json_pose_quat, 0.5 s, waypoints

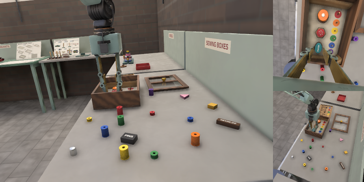R 732 -381 78, 0 0 -100, -1 -100 0, 45. Base. Camera -100 -518 328, 95 3 -31, 0 -100 -9
{"arm": {"position": [0.732, -0.381, 0.078], "rotation": [0.002, 1.000, -0.004, 0.000], "gripper": 0.045}, "base": [0.000, 0.000, 0.000]}

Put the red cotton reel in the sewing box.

{"arm": {"position": [0.654, -0.405, 0.118], "rotation": [0.001, 1.000, 0.001, -0.002]}}
